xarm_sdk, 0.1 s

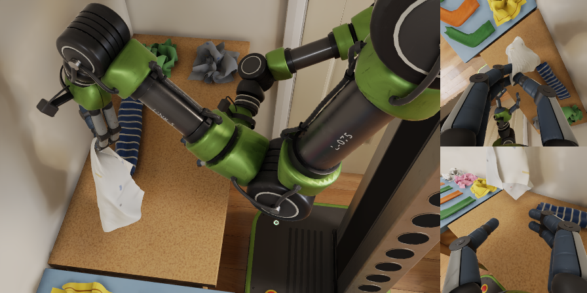R 379 -4 882, 74 57 -34, 62 -78 3, 50, tips 0 -34 146, 12 33 147, -12 33 147. L 511 125 1087, -2 20 -98, 78 -61 -14, 0, tips 0 4 146, 12 -6 147, -12 -5 147. Base. Camera 223 535 1697, 10 -56 -82, -99 -14 -3
right.set_servo_cartesian([379.4, -4.0, 882.2, 174.7, -69.8, 43.3])
right.set_gripper_position(335)
right.move_thumb(0.0, -34.0, 145.7)
right.move_index(11.5, 33.0, 146.6)
right.move_middle(-11.5, 32.9, 146.6)
left.set_servo_cartesian([511.5, 125.3, 1087.4, -171.7, -8.1, 50.6])
left.set_gripper_position(0)
left.move_thumb(0.0, 4.3, 146.3)
left.move_index(11.5, -6.3, 147.3)
left.move_middle(-11.5, -5.5, 147.5)
base.move(0.0, 0.0, 0.0)

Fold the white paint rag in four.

right.set_servo_cartesian([379.3, -4.0, 882.1, 174.6, -69.8, 43.4])
right.move_thumb(0.0, -34.2, 145.8)
right.move_index(11.5, 32.6, 146.9)
right.move_middle(-11.5, 32.7, 146.1)
left.set_servo_cartesian([511.2, 125.3, 1087.3, -171.7, -8.1, 50.6])
left.move_thumb(0.0, -19.3, 132.2)
left.move_index(11.5, 12.2, 137.9)
left.move_middle(-11.5, 14.5, 137.3)
base.move(-0.1, 0.0, 0.0)
